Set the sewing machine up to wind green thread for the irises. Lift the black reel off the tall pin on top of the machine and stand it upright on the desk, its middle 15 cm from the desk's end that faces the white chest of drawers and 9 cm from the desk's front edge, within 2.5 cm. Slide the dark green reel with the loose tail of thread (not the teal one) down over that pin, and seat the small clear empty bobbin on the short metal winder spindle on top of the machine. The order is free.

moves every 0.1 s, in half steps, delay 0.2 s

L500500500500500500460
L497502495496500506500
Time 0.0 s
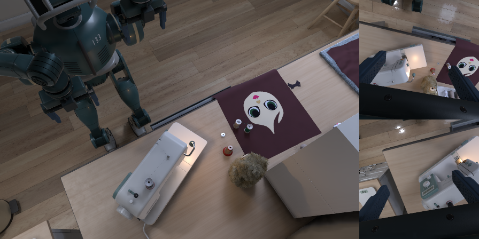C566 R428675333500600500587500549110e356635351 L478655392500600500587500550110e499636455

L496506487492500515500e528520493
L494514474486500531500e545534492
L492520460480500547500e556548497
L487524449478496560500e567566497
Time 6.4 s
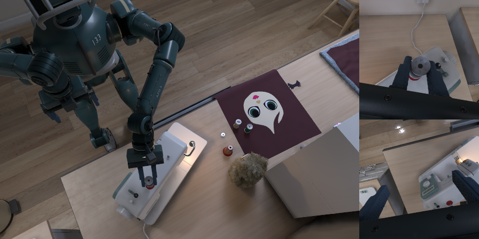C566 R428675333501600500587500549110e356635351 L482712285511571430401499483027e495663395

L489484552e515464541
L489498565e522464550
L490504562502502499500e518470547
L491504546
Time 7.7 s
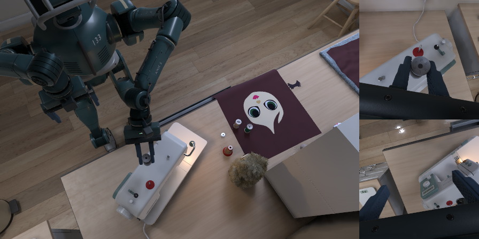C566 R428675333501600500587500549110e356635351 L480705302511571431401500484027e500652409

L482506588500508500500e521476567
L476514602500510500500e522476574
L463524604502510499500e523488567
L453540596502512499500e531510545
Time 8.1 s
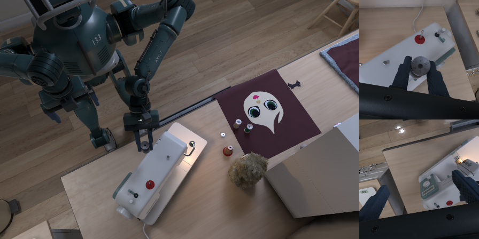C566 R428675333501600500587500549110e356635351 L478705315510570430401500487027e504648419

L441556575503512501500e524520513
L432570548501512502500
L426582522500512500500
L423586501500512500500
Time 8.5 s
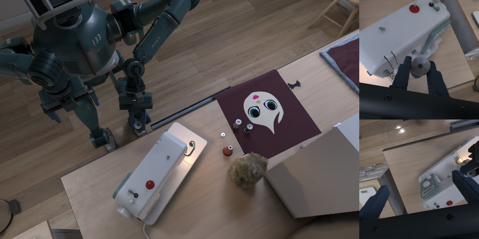C566 R428675333500600500587500549110e356635351 L468713334504571429400500495027e509648429

L424586485501512502500
L424584476501512502500
L425582469500512500500
L426580462500512500500
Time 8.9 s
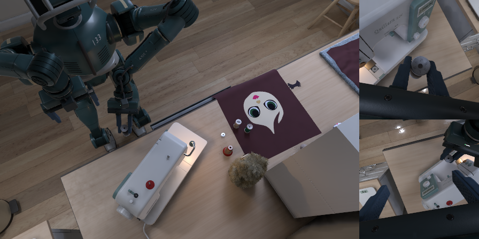C566 R428675333500600500587500549110e356635351 L452731335498571429400500503027e506654413

L428578457500512500500
L430576451498512501500
L430574447498512501500
L433574443500512500500
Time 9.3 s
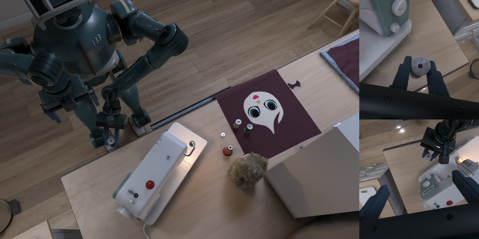C566 R428675333500600500587500549110e356635351 L439746329493571430401500511027e497667394

L436576444500512500500
L438580445500512500500
L444584449498510501500
L452588454498512501500e465600477
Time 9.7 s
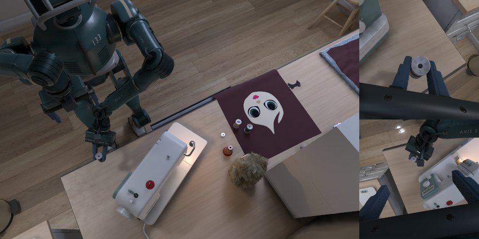C566 R428675333500600500587500549110e356635351 L422764317486571431402500520027e485681381

L466588465500510500500e482612491
L481578478500506500500e495602503
L492560488e496578506
L499540494e502554508
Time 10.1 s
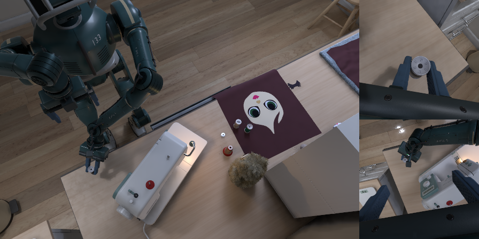C566 R428675333501600500587500549110e356635351 L411782308480571433404500528027e477701376

L504526498
L504522500
L502516499
hold
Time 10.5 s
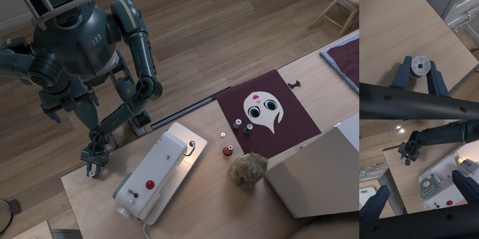C566 R428675333501600500587500549110e356635351 L410792306479571433404500529027e476714377

hold
hold
L501502502500500500523
hold
L500502500
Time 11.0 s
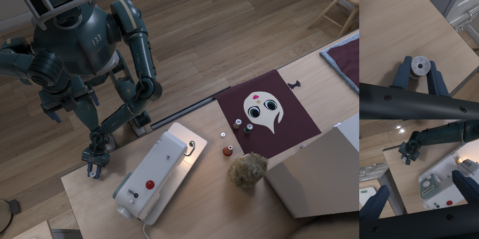C566 R428675333501600500587500549110e356635351 L410794306480571432404500529027e476715377

hold
hold
hold
hold
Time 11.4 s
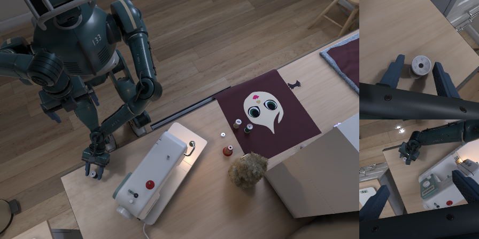C566 R428675333501600500587500549110e356635351 L410794306480571432404500529050e476716377

hold
L503490507500500500496
L509478518
L520462533500496500500
L532454549500490500500
L550454563500484500500
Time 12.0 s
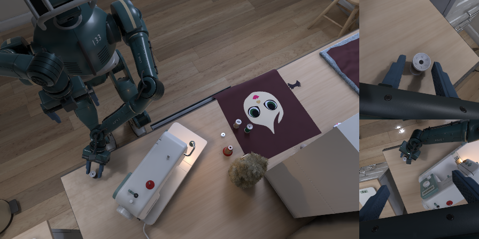C566 R428675333501600500587500549110e356635351 L412791309480571432404500529046e478714378

L561456573500480500500
L570462577500478500500
L575470577500478500500
L579476577502478499500
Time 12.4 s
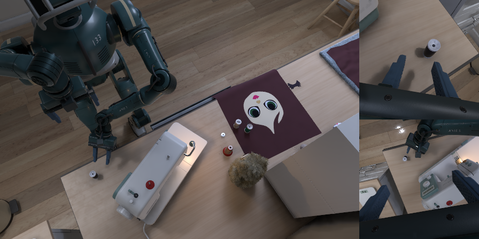C566 R428675333501600500587500549110e356635351 L422782323488571430401500517046e490708382

L579480577502478499500
L583484576501478497500
L586486572499478498500
L591488569500478500500
